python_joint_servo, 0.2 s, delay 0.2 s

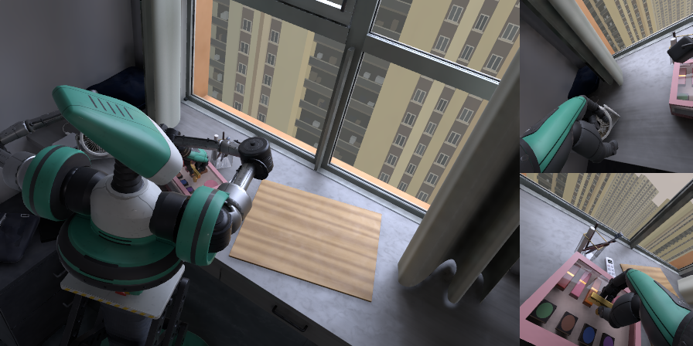R joints 100 12 -108 94 62 -93 125, 499 -1 916, 1 1 -100, 77 -64 1, 8, tips 14 35 124, 23 58 126, 5 58 125, -10 43 56, -22 42 51. L joints 49 76 -34 130 58 -84 56, 450 282 1030, 0 -1 -100, -99 -17 0, 23, tips 15 -21 124, 15 -73 126, 7 -44 74, -10 -40 66, -22 -39 60. Torso joints 269. Base. Camera -660 -425 2046, 73 11 -67, 26 -96 13
right.servo_j([1.751, 0.205, -1.880, 1.639, 1.080, -1.624, 2.181])
right.gripper.move(0.008)
right.move_thumb(0.014, 0.035, 0.124)
right.move_index(0.023, 0.058, 0.126)
right.move_middle(0.005, 0.058, 0.125)
right.move_ring(-0.010, 0.043, 0.056)
right.move_little(-0.022, 0.042, 0.051)
left.servo_j([0.863, 1.326, -0.596, 2.271, 1.014, -1.463, 0.985])
left.gripper.move(0.023)
left.move_thumb(0.015, -0.021, 0.124)
left.move_index(0.015, -0.073, 0.126)
left.move_middle(0.007, -0.044, 0.074)
left.move_ring(-0.010, -0.040, 0.066)
left.move_little(-0.022, -0.039, 0.060)
torso.move(0.269)
base.move(0.000, 0.000, 0.000)

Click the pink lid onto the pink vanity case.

right.servo_j([1.778, 0.202, -1.891, 1.649, 1.106, -1.626, 2.182])
right.gripper.move(0.000)
right.move_thumb(0.017, 0.055, 0.117)
right.move_index(0.021, 0.046, 0.121)
right.move_middle(0.006, 0.050, 0.121)
right.move_little(-0.021, 0.041, 0.051)
left.servo_j([0.868, 1.327, -0.592, 2.273, 1.020, -1.467, 0.984])
left.gripper.move(0.024)
left.move_middle(0.006, -0.044, 0.074)
left.move_ring(-0.010, -0.041, 0.065)
left.move_little(-0.021, -0.039, 0.060)
torso.move(0.267)
